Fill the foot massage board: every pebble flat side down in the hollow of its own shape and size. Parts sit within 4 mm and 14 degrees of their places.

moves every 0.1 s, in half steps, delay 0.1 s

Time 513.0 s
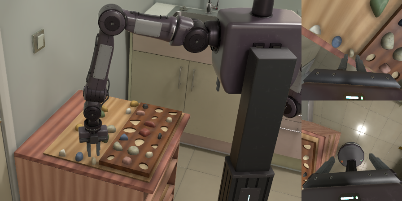C530 R609734686500600500600500510110e660711617 L458765591500600500598500522024e477622596

hold
L502500499500500500500
L502502499
L502512499
L502524499
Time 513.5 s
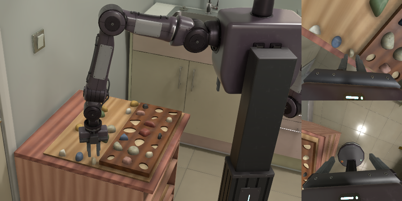C530 R609734686500600500600500510110e660711617 L458765591500600500598500522024e477622596

L502526499
L503524498
L502516499
L502510499500500500487
L502504499
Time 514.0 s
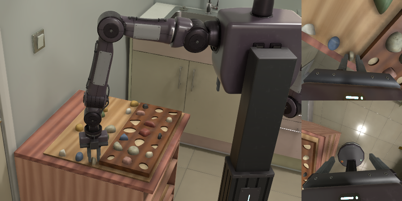C530 R609734686500600500600500510110e660711617 L458772591500600500598500522024e476629596

L503502498
hold
hold
hold
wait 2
L502484499
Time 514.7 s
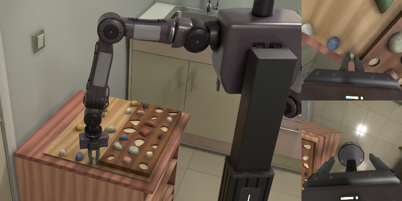C530 R610734686500600500600500510110e660711617 L458773591500600500598500522017e476629596

L503466500
L511448511500492500500
L523440527500480500500
L539450551500468500500
L555468569500458500500
